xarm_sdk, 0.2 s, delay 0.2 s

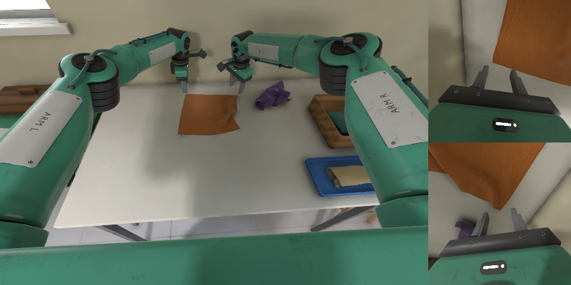R 824 -141 66, 14 1 -99, 80 59 12, 50. L 837 94 73, 12 0 -99, -99 -1 -12, 50. Head -3 53. Camera 132 -4 572, 60 -3 -80, -5 -100 0
right.set_servo_cartesian([823.8, -141.1, 65.9, 173.0, 4.4, 125.6])
right.set_gripper_position(387)
left.set_servo_cartesian([837.2, 94.2, 72.9, -172.9, 0.0, -89.3])
left.set_gripper_position(384)
head.move(-2.8, 52.9)

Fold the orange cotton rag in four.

right.set_servo_cartesian([799.1, -138.2, 64.9, 174.0, 3.4, 120.0])
right.set_gripper_position(317)
left.set_servo_cartesian([823.0, 92.0, 70.3, -173.8, 0.0, -90.0])
